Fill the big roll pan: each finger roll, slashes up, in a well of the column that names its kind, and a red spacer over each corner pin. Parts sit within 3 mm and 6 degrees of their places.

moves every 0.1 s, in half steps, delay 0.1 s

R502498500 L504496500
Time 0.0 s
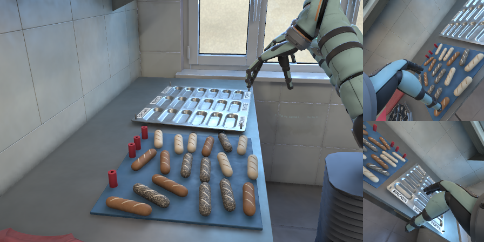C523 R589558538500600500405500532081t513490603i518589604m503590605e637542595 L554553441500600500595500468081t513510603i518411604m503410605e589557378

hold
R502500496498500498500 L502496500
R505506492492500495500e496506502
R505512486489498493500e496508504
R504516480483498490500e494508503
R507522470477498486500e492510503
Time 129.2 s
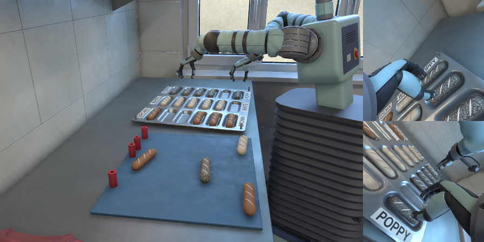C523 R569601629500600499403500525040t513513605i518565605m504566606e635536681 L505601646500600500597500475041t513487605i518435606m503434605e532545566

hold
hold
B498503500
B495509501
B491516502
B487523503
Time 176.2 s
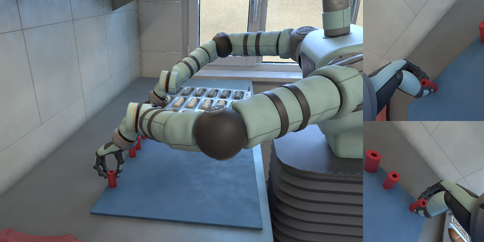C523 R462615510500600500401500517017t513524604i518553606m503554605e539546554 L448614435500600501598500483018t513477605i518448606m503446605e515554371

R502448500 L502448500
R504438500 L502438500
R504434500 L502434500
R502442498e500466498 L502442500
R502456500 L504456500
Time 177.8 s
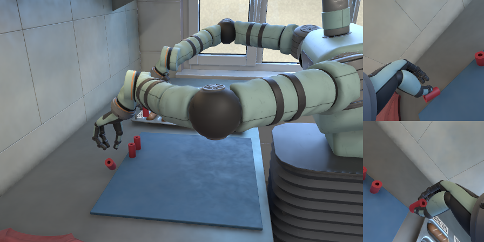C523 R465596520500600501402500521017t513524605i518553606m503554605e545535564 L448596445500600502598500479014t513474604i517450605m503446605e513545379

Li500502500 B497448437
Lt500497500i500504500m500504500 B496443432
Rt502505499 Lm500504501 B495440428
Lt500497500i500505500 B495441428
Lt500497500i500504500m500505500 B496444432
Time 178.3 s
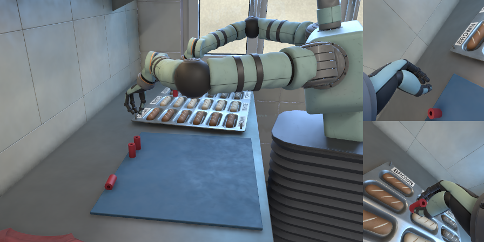C523 R494596584500600500410500544017t513524605i518553606m503554605e582535606 L460596515501600501590500456007t513471604i517454605m503450605e506545433

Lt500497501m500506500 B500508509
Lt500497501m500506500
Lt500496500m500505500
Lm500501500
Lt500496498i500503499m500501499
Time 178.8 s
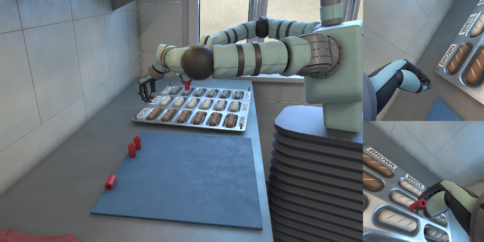C523 R499597594501600501413501549017t514524605i518553606m503553605e586535610 L461598527502600501587499451000t513468605i517458605m503457606e505546441

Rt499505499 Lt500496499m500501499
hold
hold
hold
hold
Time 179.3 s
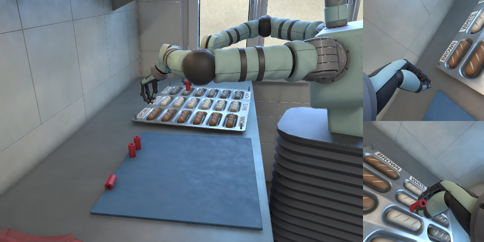C523 R504596595499600498412500547017t513524605i518552606m503553605e589535611 L467594527499600500588501452000t513466605i518458605m503458605e507545442

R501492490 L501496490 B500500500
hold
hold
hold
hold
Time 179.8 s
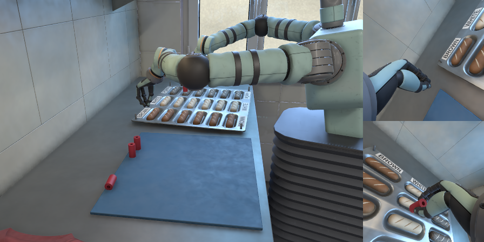C523 R502595593499600500412500547017t513524605i518552606m503553605e589535611 L465595525500600501588500453000t513466605i518458605m503458605e507545442

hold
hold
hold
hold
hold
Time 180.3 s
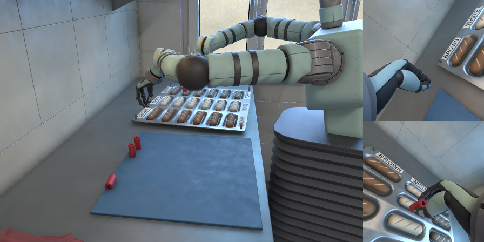C523 R501596592500600500412500547017t513524605i518552606m503553605e589535611 L464596525501600501588500453000t513466605i518458605m503458605e507545442

hold
B500504507
B501512522
B502521539
B502528552
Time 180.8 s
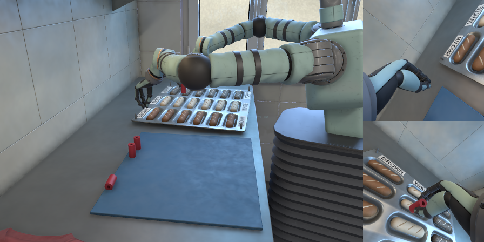C523 R497596588500600499411500545017t513524605i518552606m503553605e584535608 L463595520500600500589500455000t513466605i518458605m503458605e507545436

B502532561
B503534564
B503533561
B502528552
B502521539
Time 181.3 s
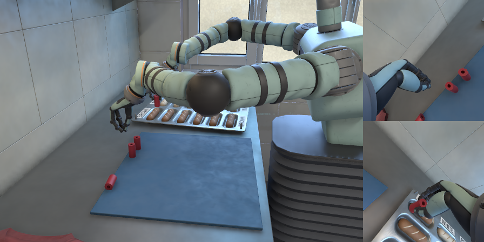C523 R470596539500600500403500524017t513524605i518552606m503553605e551535580 L451596465500600501597500476000t513466605i518458605m503458605e514545395

B501512523
hold
hold
hold
hold
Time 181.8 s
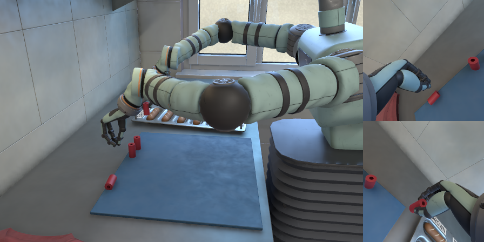C523 R464596522500600500401500516017t513524605i518552606m503553605e541535569 L451596447500600501599500484000t513466605i518458605m503458605e518545382

hold
hold
hold
hold
L492506475500490500500
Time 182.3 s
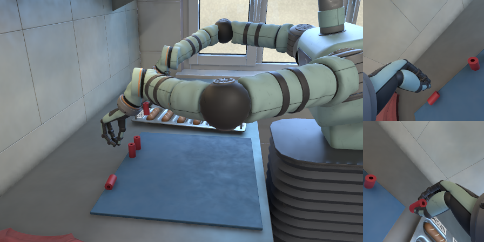C523 R464596522500600500401500516017t513524605i518552606m503553605e541535569 L451596446500600501599500484000t513466605i518458605m503458605e518545382

L481520450500478500500t500502500i500498501m500496501
L479534446500478500500t500511500i500488501m500486501
L482544454498482500500t500517500i501481500m500484500
L492544475498490502500t500516500i500481500m500485500
L501540494i500489499m500490500
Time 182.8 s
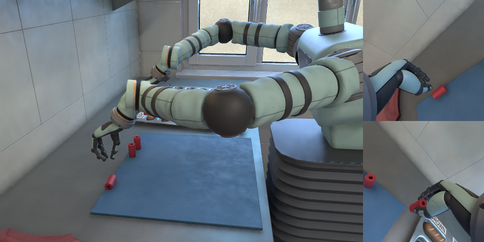C523 R464596522500600500401500516017t513524605i518552606m503553605e541535569 L446603436501600501600499499015t513475605i518448606m503447605e520548380

L502528502m500494500
L502516502
L504506500
hold
hold
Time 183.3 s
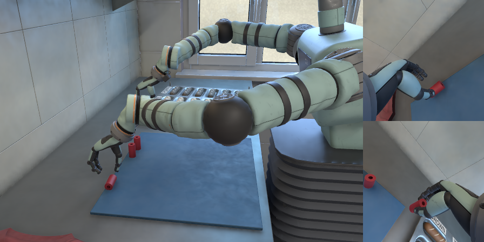C523 R464596522500600500401500516017t513524605i518552606m503553605e541535569 L446611435500600500600500500035t512485605i518437605m503437605e520552380

L502496500
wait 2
L504498502486502501500
L506498505472506501500
L505500507468508501500
L506502505468508501500
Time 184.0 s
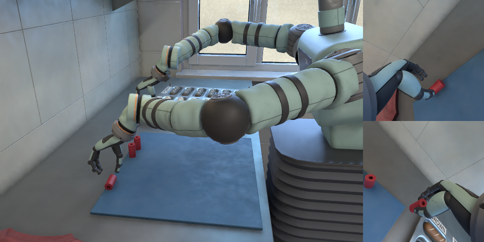C523 R464596522500600500401500516017t513524605i518552606m503553605e541535569 L446611435499599490600501497035t512485605i518437605m503437605e518552383

L506504505468504503500
L504504504468502503500
L502508504468500501500
L502510504468500501500e487506551
L504514504468500503500e489508551
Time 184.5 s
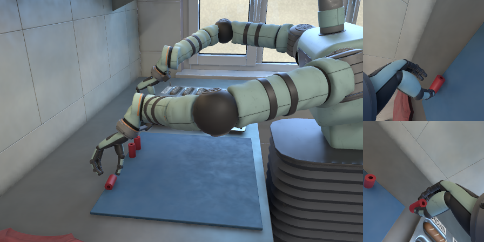C523 R464596522500600500401500516017t513524605i518552606m503553605e541535569 L446613435497592460600500494035t512485605i518437605m503437605e515553393

L504516504472500503500
L504520502482500502500
L504520500
L502514498
L502508498t500496500i500503500m500503500
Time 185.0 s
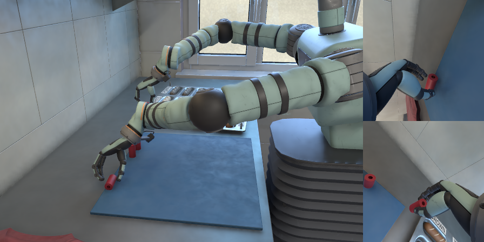C523 R464596522500600500401500516017t513524605i518552606m503553605e541535569 L447619436496582442600501494035t512485605i518437605m503437605e514556402

Lt500494500i500505500m500505500
L504500500t500494500i500505500m500505500
Lt500495500i500505500m500505500
L502498500t500495500i500505500m500505500
Lt500495500i500505500m500505500
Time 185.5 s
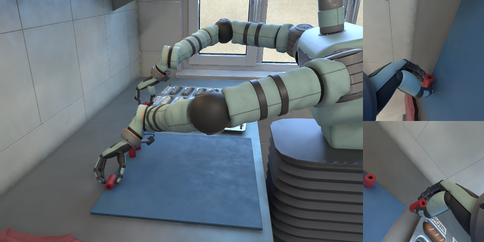C523 R464596522500600500401500516017t513524605i518552606m503553605e541535569 L447621436496582443600501494024t513479605i518443605m503442605e514557402

Lt500495500i500505500m500505500
Lt500498499i500502499m500501499
Lt501493498i500504499m500501499
Lt501492498m500501499
Lt501491498i499505499m500503499
